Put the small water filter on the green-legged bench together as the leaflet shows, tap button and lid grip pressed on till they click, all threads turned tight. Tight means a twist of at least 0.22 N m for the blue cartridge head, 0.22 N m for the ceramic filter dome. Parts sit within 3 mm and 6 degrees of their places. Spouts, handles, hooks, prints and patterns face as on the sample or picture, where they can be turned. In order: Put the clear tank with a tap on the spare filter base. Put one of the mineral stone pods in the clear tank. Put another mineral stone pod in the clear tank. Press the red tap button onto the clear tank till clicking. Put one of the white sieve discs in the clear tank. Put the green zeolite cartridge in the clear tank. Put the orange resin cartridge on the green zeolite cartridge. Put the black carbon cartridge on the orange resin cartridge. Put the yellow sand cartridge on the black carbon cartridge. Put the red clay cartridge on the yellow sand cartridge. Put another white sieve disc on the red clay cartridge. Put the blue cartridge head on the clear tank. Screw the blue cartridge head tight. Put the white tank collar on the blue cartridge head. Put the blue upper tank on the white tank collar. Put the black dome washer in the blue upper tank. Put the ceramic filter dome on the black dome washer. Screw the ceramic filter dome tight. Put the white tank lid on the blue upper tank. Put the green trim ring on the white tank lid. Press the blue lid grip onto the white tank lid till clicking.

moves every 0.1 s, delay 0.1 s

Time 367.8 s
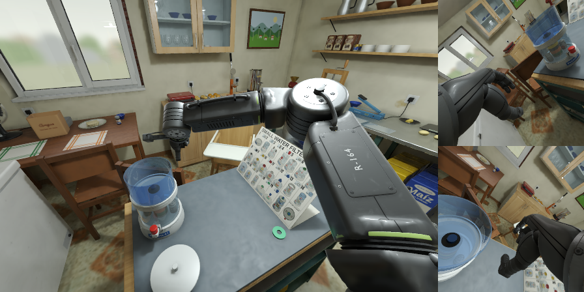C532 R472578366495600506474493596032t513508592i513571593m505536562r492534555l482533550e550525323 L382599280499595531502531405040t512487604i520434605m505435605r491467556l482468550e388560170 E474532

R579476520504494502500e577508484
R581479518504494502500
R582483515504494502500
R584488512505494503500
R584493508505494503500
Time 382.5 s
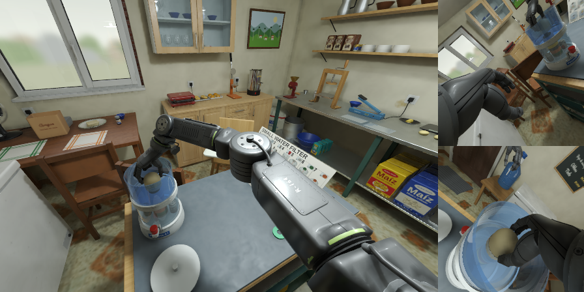C532 R444600358500600499410500457047t513510604i520571605m505567605r491536547l482535543e520555323 L382599280499595531502531405040t512487604i520434605m505435605r491467556l482468550e388560170 E474532

R500506503493500499500e453507475
R498493505499500501500e464504478
Re480503487
R501496500501500501500
hold
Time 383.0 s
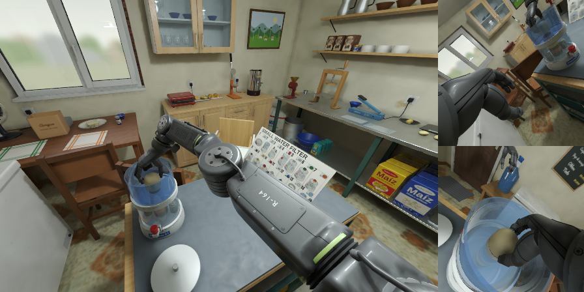C532 R443601359501600491410497457047t513510604i520571605m505568605r491536547l482535543e508557317 L382599280499595531502531405040t512487604i520434605m505435605r491467556l482468550e388560170 E474532

hold
hold
hold
hold
R503499497e502496502 Le499500502
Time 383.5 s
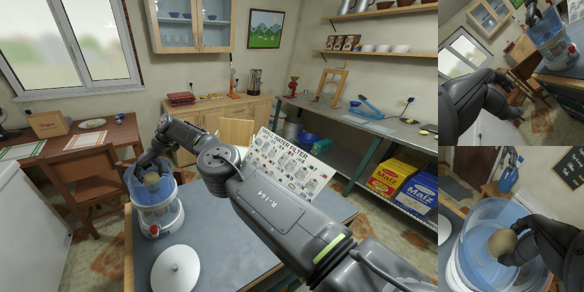C532 R443601359501600492410497457047t513510604i520571605m505568605r491536547l482535543e507556316 L382599280499595531502531405040t512487604i520434605m505435605r491467556l482468550e388560170 E474532

Re502497501
hold
R503499497
hold
hold
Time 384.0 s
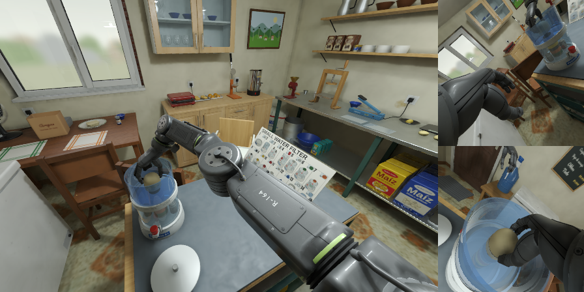C532 R443601359501600492410497457047t513510604i520571605m505568605r491536547l482535543e508556317 L382600280499595531502531405040t512487604i520434605m505435605r491467556l482468550e388561170 E474532

R503500498
R503503498
R503505498
R503506498
R503505498
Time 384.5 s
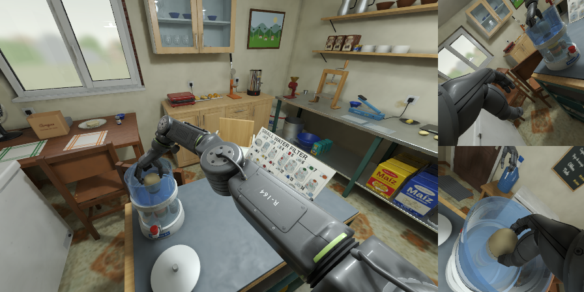C532 R443603359501600492410497457047t513510604i520571605m505568605r491536547l482535543e509557318 L382600280499595531502531405040t512487604i520434605m505435605r491467556l482468550e388561170 E474532

hold
hold
hold
hold
hold
R503500497
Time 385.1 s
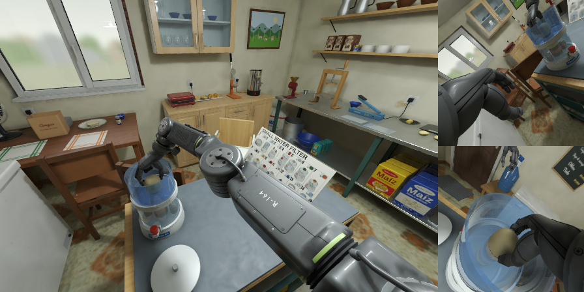C532 R443604359501600492410497457047t512510604i520571605m505568605r491536547l482535543e509558317 L382600280499595531502531405040t512487604i520434605m505435605r491467556l482468550e388561170 E474532

R503500498500502500500
R504500498500509500500t502526494m501490498
R505500498500516500500e545491523
R506499498500522500500
R505499499500524501500t504525495i498484498
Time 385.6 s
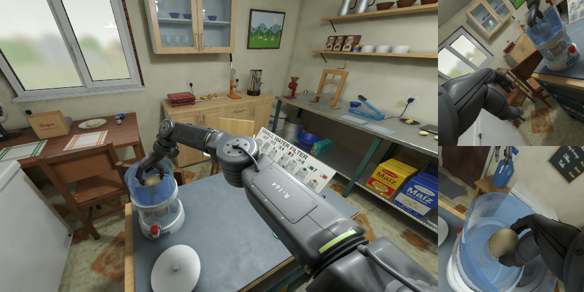C532 R444605359501600492405498468047t510511604i520572605m505569605r491536547l482535543e518555322 L382600280499595531502531405040t512487604i520434605m505435605r491467556l482468550e388561170 E474532

R505499498500527501500
R506500498500538501500t505524495m500489498
R506500497500549500500t505524495e524455500
R506501495500554501500t505524495e503436488
R506502494500553501500e475425471
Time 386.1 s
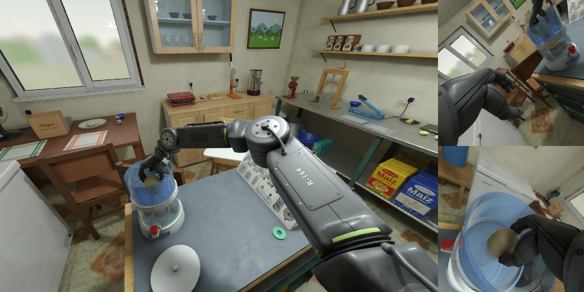C532 R444604359497600494403498523047t512511604i520572605m505569605r491536547l482535543e533545327 L382600280499595531502531405040t512487604i520434605m505435605r491467556l482468550e388561170 E474532

R507501496499549501500e464437465
R507501496499543500500e467460471
R506501497500539500500e476480480
R505501496501538500500e482493488
R504501496501545500500e483506496
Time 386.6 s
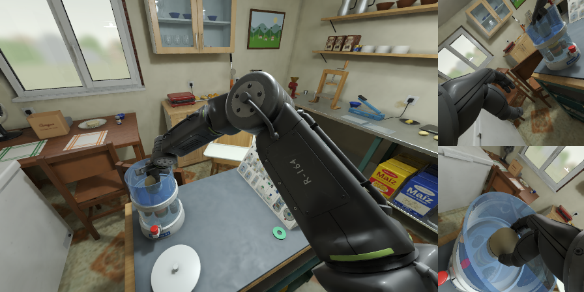C532 R446605358493600497439498579047t513511604i520573605m505569605r491536547l482535543e524521316 L382600280499595531502531405040t512487604i520434605m505435605r491467556l482468550e389561170 E474532

R503501494501554500500e482520502
R502500494501560500500e478534506
R501500494501559500500e476543506
R502500495500542500500e480535504
R503500496500522500500
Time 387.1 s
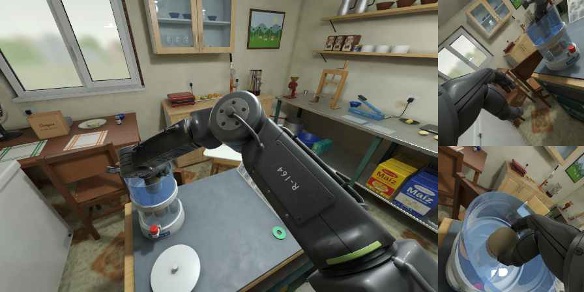C532 R446605357493600504514497599047t515511604i520573605m505569605r491536547l482535543e516529316 L382600280499595531502531405040t512487604i520434605m505435605r491467556l482468550e388561170 E474532

R503500498500508499500t500523496
hold
hold
hold
R500501500498496497500t499518497i499487499m500492498
R498501501496493494500t500506499i500496500m500497499
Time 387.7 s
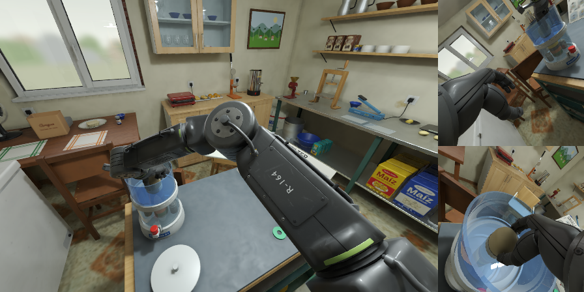C532 R446605356494600504526497597047t515511605i520573605m506568605r491536547l482535543e513534316 L382600280499595531502531405040t512487604i520434605m505435605r491467556l482468550e388561170 E474532

R496501502496493494500t500499500i500501500m500501500
R495502502498491497500t500499500i500501500m500501500e498510502
R496502502499474499500t500499500i500502500m501502500e518506512
R498501501500453500500t501499500i500503500m501502500e540508523
R500499500500438500500t501494500i500506500m501504500r500499501l500499501
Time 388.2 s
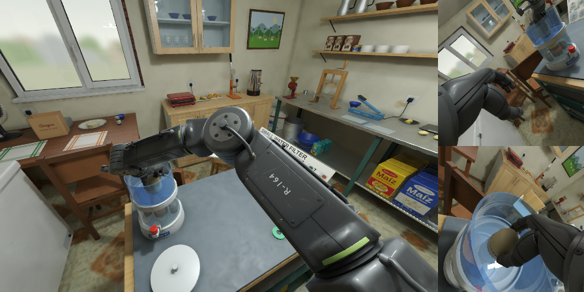C532 R444605357500600500510500599052t514508604i520575605m505571605r491536547l482535543e513537318 L382600280499595531502531405040t512487604i520434605m505435605r491467556l482468550e388561171 E474532

R502498499500432501500t499493500i500504500m500505500r500498503l500500502
R503498499500433501500t498495500i500501500r500499505l500499503
R502498499501435501500t498499500i500497500m500501500l501498505
R501498500501436501500i500496500m500499500r500500502
R501498501500437502500r500500502l500500502
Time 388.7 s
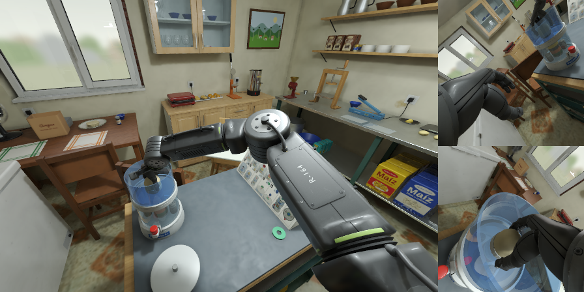C532 R444605357502600500418501557063t513502604i520578605m506577605r491534552l482533547e535545327 L382600280499595531502531405040t512487604i520434605m505435605r491467556l482468550e388561170 E474532

R502498502500436502500l500500502
R502499501499434502500r500500502
R502500499499445502500
R501500497499467502500r500500502
R501499497500486502500
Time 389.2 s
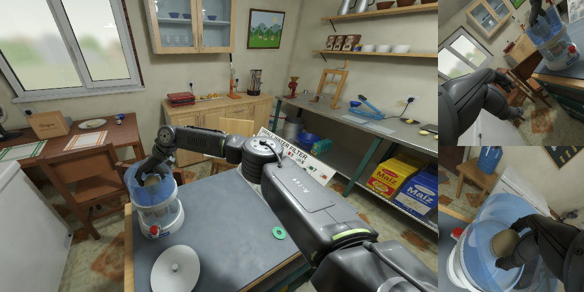C532 R444605357501600500403501476061t513502604i520576605m506576605r491534554l482533550e529558326 L382600280499595531502531405040t512487604i520434605m505435605r491467556l482468550e388561170 E474532

hold
hold
Rt499501500i500498500
R501500500501501499500t499505500i500494500m500495500
R501500500501502499500i500494500
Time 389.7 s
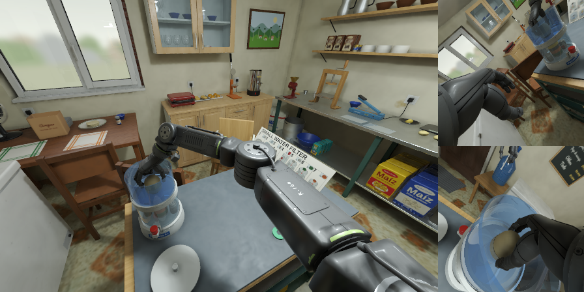C532 R444605357499600500406499465060t513502604i520575605m506576605r491534555l482533550e526560326 L382600280499595531502531405040t512487604i520434605m505435605r491467556l482468550e388561170 E474532

R501499500501503499500t500505500i500494500m500495500
R502499501500507500500t500505500i500500501m500501500
R503499501501525500500t500503500i500498500m500498500e521488507
R503500501501546500500t501513499i499493500m500493499r500500498l500500499
R502500499500559501500t502520498i498486499m499488498l501500498
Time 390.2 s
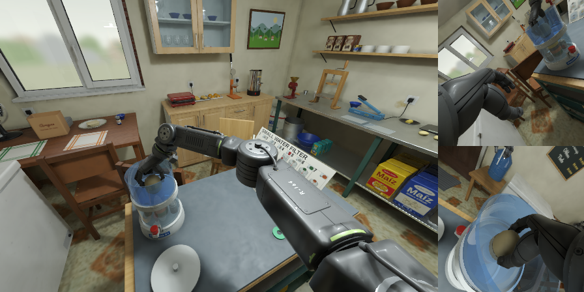C532 R444605358501600501401502483052t512508604i521572605m506573605r491534555l482533550e533556328 L382600280499595531502531405040t512487604i520434605m505435605r491467556l482468550e388561170 E474532

R502501498500563502500t501523496i498484498m499487497r500500498e511456499
R502501498500563502500t501524496i498483498m500487498r500500498l501500498
R502501498500563502500r500500498l500500498
R502501499501564501500i498484498r500500498
R502501500501567501500t503523496r500500498l500500498
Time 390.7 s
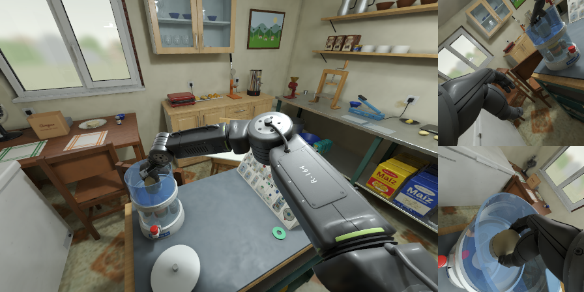C532 R444606357501600500422501563049t511510604i521571605m505571605r491534552l482533547e533541326 L382600280499595531502531405040t512487604i520434605m505435605r491467556l482468550e388561170 E474532

R502501500502569500500
R502501500502570500500r500500498l500501498e444505476
R502501499502555500500
R502501499501533500500t502525496r500501498l500501498
hold
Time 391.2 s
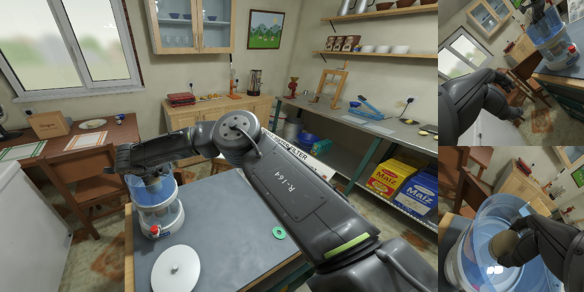C532 R444606358500600500509500600049t512508604i521570605m506570605r492534549l482534545e515540319 L382600280499595531502531405040t512487604i520434605m505435605r491467556l482468550e388561171 E474532

hold
hold
R502499499500500500500r500501499l500501499
hold
hold
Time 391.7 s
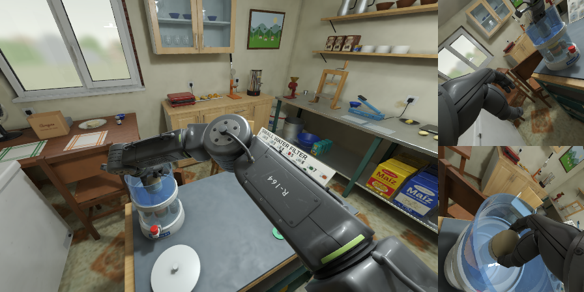C532 R444606358500600500521500598049t512508605i521570605m505570605r492535548l482535543e512540318 L382600280499595531502531405040t512487604i520434605m505435605r491467556l482468550e388561170 E474532

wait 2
R502500499501499499500t501514499i499492500m500494499
R502500499501498499500t500501500i500499500m500499500
R502500499501497499500t500499500i500501500m500501500
R502500499501493500500t500498500i500501500m500501500
R501499499500475500500i500502500m500502500
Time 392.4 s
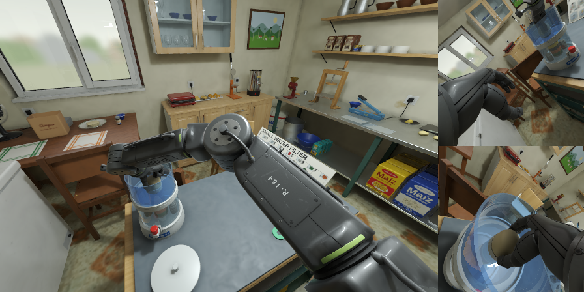C532 R444606357501600500519500598052t513507605i521571605m505571605r492536547l481535543e512540318 L382600280499595531502531405040t512487604i520434605m505435605r491467556l482468550e388561170 E474532

R501499499500454500500t500498500i500502500m500503500
R502499499499438500500t500496500i499504500m500505500r500499502l500499501
R503498499499432500500t500497500i499503500m500503500r500499503l501498503
R503497499500432500500l500499503
R502498499500433501500r500499505l501498503
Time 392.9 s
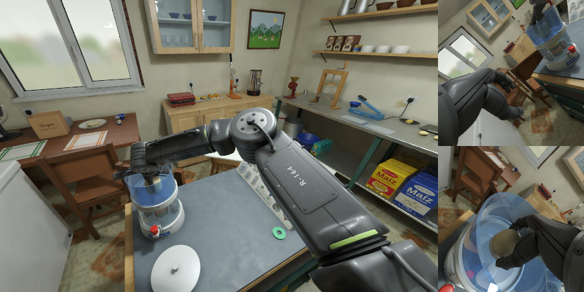C532 R444606357502600500454501589060t513503605i520575606m505576605r492535549l482534544e527540324 L382600280499595531502531405040t512487604i520434605m505435605r491467556l482468550e388561170 E474532

R501498500500435501500l500499504
R501498501499436501500t500501500r500499504
R501498502499436501500
R501499501499434501500r500500502l501500502
R501500498499447503500e463522491
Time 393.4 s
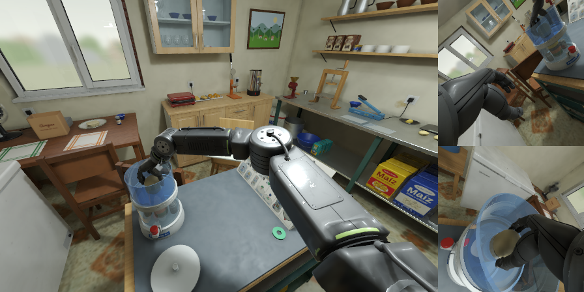C532 R444605357503600501401503511060t513503605i520576605m505576605r492533555l482533549e535553328 L382600280499595531502531405040t512487604i520434605m505435605r491467556l482468550e388561170 E474532

R501500497499469503500
hold
hold
hold
R502499500500501500500m500499500
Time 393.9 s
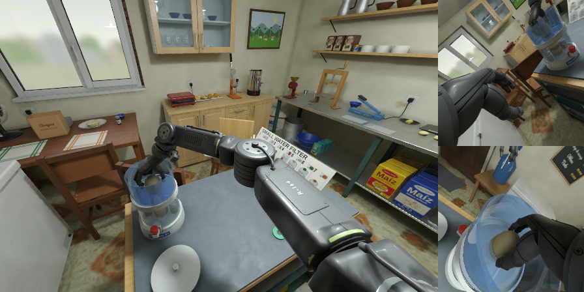C532 R444605357500600500406500465060t513503605i520576605m505576605r492534556l483533550e526558326 L382600280499595531502531405040t512487604i520434605m505435605r491467556l482468550e388561170 E474532

R501500500500502500500t500505500i500496500m500495500
R501499500500503500500
R502499500500507500500i500496500m500495500
R502499500500526500500t500504500i500496500m500499500
R503500500500546500500t500499500i500495500
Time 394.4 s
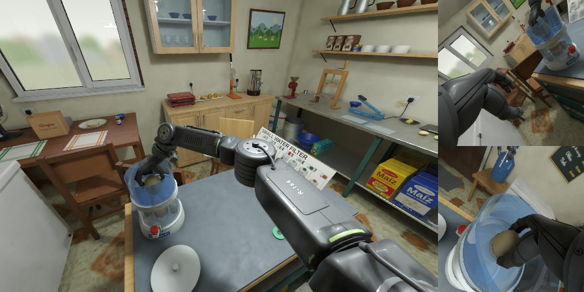C532 R444605357501600500404501471053t513507605i520572605m505572606r492534556l483533550e529558327 L382600280499595531502531405040t512487604i520434605m505435605r491467556l482468550e388561170 E474532

R503500499500558501500t500508500i499497500m500496499r500500499l500500499e527463505
R502500498500561502500t501517498i499492499m500491498r500500497l500500498
R502501498500561502500t502525496i498488499m500487497
R502501498500561501500i499487499l501500498
R502501499501563501500t503524496i499486499m500486498r500500498l501500498e471479488
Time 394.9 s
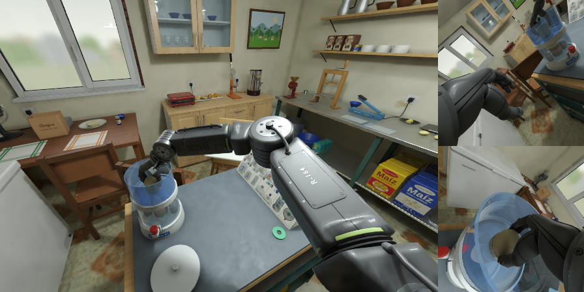C532 R444606357501600500411501546049t512509604i520572605m505572605r492534554l482533548e534543327 L382600280499595531502531405040t512487604i520434605m505435605r491467556l482468550e388561170 E474532

R501501499501566500500r500500498
R501500500502569500500r500500498l500500498e451498481
R501500500502570500500
R502500499502557500500r500500498l500500498
R502500499501535499500
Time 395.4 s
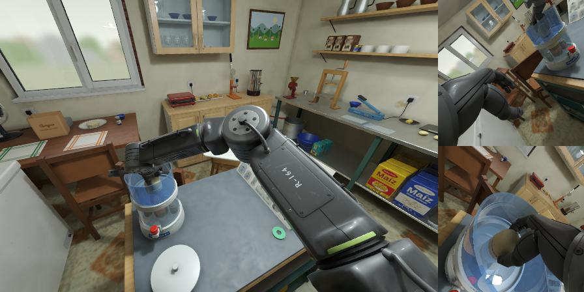C532 R444606358500600499490501600049t513509605i521570605m506570605r492533551l483533546e518538321 L382600280499595531502531405040t512487604i520434605m505435605r491467556l482468550e388561171 E474532

R502500499
Rt503526495r500501498l500501499
hold
hold
R502500499500499500500t501513499i499494500m500494499
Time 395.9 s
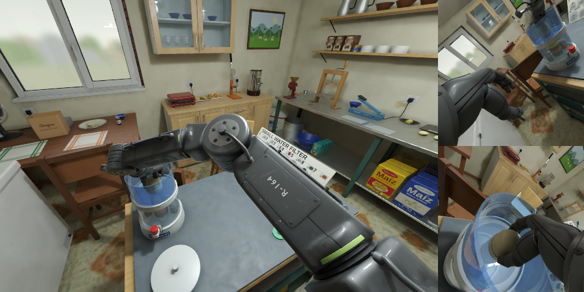C532 R444606357500600500521500598049t513509605i521570605m506570605r492534548l482533544e511540317 L382600280499595531502531405040t512487604i520434605m505435605r491467556l482468550e388561170 E474532

R502500499500498501500t499500500i500499500m500499500r500499501l500499501
R502499499t500499500i500501500m500501500
R501499499501494500500t499498500i500501500m500501500
R501499499501475500500t500498500i500502500m500502500e518491507
R501499499500453500500t500498500i500503500m500503500e538496518
